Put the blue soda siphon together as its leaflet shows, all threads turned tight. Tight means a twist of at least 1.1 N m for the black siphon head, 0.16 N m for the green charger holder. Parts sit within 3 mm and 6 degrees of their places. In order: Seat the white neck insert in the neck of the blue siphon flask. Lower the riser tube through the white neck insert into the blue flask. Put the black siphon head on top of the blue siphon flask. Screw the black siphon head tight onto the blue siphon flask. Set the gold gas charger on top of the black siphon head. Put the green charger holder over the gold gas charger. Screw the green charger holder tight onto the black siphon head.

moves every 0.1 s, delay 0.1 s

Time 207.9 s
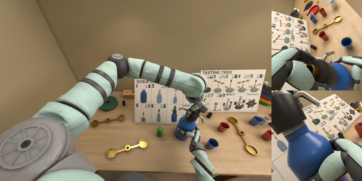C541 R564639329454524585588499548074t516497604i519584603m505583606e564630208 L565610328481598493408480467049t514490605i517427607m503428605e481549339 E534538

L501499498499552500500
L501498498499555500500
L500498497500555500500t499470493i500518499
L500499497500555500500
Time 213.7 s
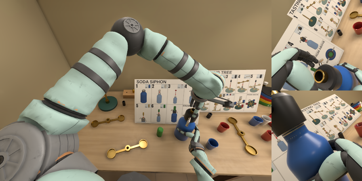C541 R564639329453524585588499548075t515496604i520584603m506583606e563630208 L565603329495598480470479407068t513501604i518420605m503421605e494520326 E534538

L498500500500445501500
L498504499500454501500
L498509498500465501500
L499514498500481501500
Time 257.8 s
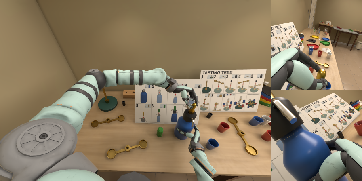C541 R563640329453524585588501548076t514496604i519584604m505585605e563630207 L563595329535556425409500458012t512478604i513444605m505462554e454566342 E534538

Lm500501506
Li500498500m500500505
Lt501501500
L499497501
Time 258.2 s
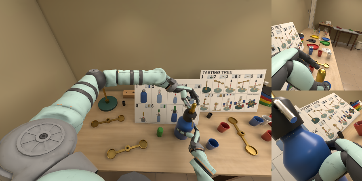C541 R563640329454524585588501548076t514496604i519584604m505585605e563630207 L563595329535556425409500458022t512485604i513436605m505464561e454566342 E534538

L497494504
L494488510t500501500
L489481519502501501500
L481492521507501503500
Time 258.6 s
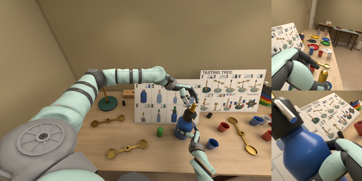C541 R563640329454524585588501548076t514496604i519585604m505585605e563630207 L561592332535556425409500458023t513485604i513436605m505464562e453565342 E534538

L473516516514502506500
L470534507520503509500
L472540498523504510500e486487500
L476541490524504510500e490485500
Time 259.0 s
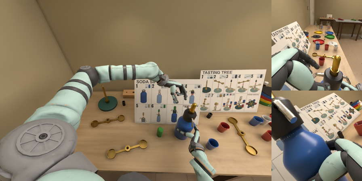C542 R563640329454524585588501548076t514496604i519584604m505585605e563630207 L550599340527572436408500461023t513486604i513436605m505464562e446561342 E534538

R501500499 L479541485525504510500e495487500
R501500499500500500500 L479541482525504510500e498491500
R501501499500500501500 L478543479525505509500e499503500
L480541480523505508500e500518499
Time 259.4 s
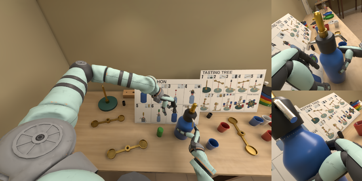C541 R564640329453524585588501548076t515496604i519584604m505585605e563630207 L540619335511594467406500467023t513486604i513436605m505464562e442556342 E534538

R500502499500500500500 L484539483521503506500
L490530487516502504500
L495519493510501503500
L498510497505501502500
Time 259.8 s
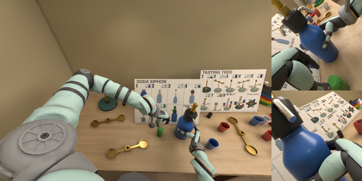C541 R564640329453523585588502548076t515496604i520585604m505585605e564630207 L532636329502600496404500472023t513486604i513436605m505464562e442566341 E534538

hold
R500501499
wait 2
Lt500501500i500498500m500500501
Lt500506501i501492501m499499510
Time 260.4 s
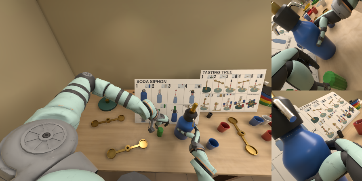C541 R564640329453523585588502548076t516496604i520584604m505585605e564630207 L532639328500600500404500472023t513486604i513436605m505464562e443568341 E534538

Lt500514501i502484501m498488530
Lt500521499i504479499m498469539
Lt500519498i504483498m499451532
Lm500461516
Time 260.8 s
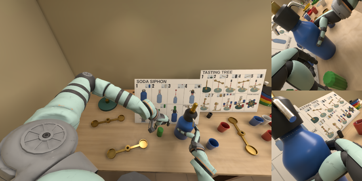C541 R564640329453523585588502548076t515496604i520584604m505585605e564630207 L532639328500600500404500472057t513502605i515417606m503447597e443568341 E534538

Lm500476503
Lm500488499
hold
L500499499t500498501i500503501m500503500
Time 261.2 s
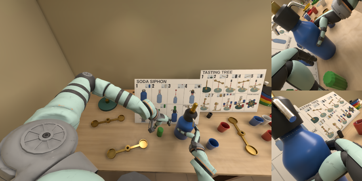C541 R564640329453523585588502548076t516496604i520584604m505585605e564630207 L532639328500600500404500472081t513510603i517413605m503413605e443568341 E534538

Rt496549492i498473501 L500503499t500492501i500508500m500511500
L500507499t500489501i500511500m500512500
L500515499t500488501i500510500m500512500
L499522500i500510499m500510500
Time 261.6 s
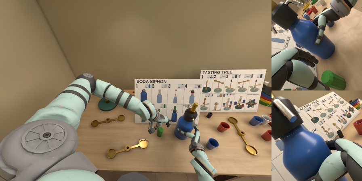C541 R564640329453523585588502548076t515496604i519585604m505585605e564630207 L532641328500600500404500472068t513503604i517423605m503422605e443569341 E534538

L499522500t500494499i500505500m500505500
L500518499t500497498i500504500m500504500
L500512499t500499499m500501500
L500506499t500499500i500505500m500503500
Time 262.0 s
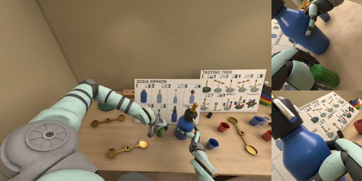C541 R564640329453523585588502548076t515496604i519585604m505585605e564630207 L531651329500600500404500472052t513495605i517429605m503430605e444576339 E534538

Lt500498500i501501500m500501500
Lt500497500i500501500
Lt500491500i500504500m500502500
Lt500499500i500499500m500500499
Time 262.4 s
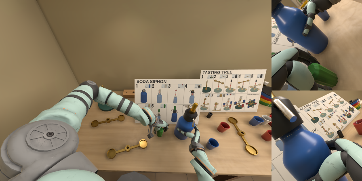C541 R564640329453523585588502548076t515496604i519585604m505585605e564630207 L531652328500600500404500472049t513493605i518432605m504431605e444577339 E534538

Lt500498500i500502500m500503500
Lt500496500i500505500m500505500
Li500505500
Li500505500m500505500
